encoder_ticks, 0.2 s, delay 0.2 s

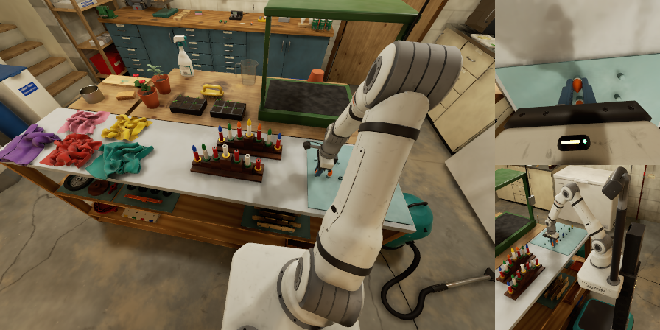R joints 12 34 116 1 30 -99, 523 -101 37, 0 1 -100, 100 -7 0, 17. Torso joints 562. Base. Camera -1 159 707, 62 7 -79, 11 -99 0
2190,2437,3364,2055,2394,923,17,562,0,0,2048

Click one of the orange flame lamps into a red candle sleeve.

2188,2416,3365,2055,2414,925,0,562,0,0,2048
